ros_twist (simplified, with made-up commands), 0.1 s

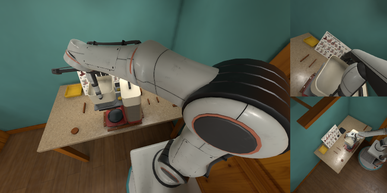R 518 282 382, -1 0 -100, 100 -1 -1, 136, tips 23 -20 173, 30 154 173, 6 153 176, -17 153 171, -39 144 147. Base. Camera 15 139 827, 62 -15 -77, -24 -97 0

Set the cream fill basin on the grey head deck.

twist: {linear: {x: 0.000, y: 0.000, z: 0.000}, angular: {x: 0.00, y: 0.00, z: 0.00}}
gripper: {position: 0.136}
thumb: {thumb_x: 0.000, thumb_y: 0.000, thumb_z: 0.000}
index: {index_x: 0.000, index_y: 0.000, index_z: 0.000}
middle: {middle_x: 0.000, middle_y: 0.000, middle_z: 0.000}
ring: {ring_x: 0.000, ring_y: 0.000, ring_z: 0.000}
little: {little_x: 0.000, little_y: 0.000, little_z: 0.000}
cmd_vel: {linear: {x: 0.000, y: 0.000}, angular: {z: 0.00}}
